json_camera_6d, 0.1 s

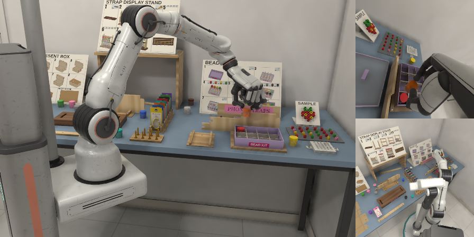R 298 -37 1357, 0 93 35, 85 19 -49, 13, tips 25 41 155, 25 89 156, 9 63 91, -14 60 82, -31 59 74. Base. Camera 543, 1 -94 -34
{"arm": {"position": [0.298, -0.037, 1.357], "rotation": [0.522, -0.302, 0.798, 0.853, 0.187, -0.487], "gripper": 0.013, "thumb": [0.025, 0.041, 0.155], "index": [0.025, 0.089, 0.156], "middle": [0.009, 0.063, 0.091], "ring": [-0.014, 0.060, 0.082], "little": [-0.031, 0.059, 0.074]}, "base": [0.000, 0.000, 0.000]}

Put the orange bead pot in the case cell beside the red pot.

{"arm": {"position": [0.320, -0.007, 1.355], "rotation": [0.608, -0.287, 0.740, 0.794, 0.212, -0.570], "gripper": 0.000, "thumb": [0.025, 0.045, 0.153], "index": [0.026, 0.084, 0.155], "middle": [0.009, 0.063, 0.091], "ring": [-0.014, 0.060, 0.082], "little": [-0.030, 0.059, 0.074]}, "base": [0.000, 0.000, 0.000]}
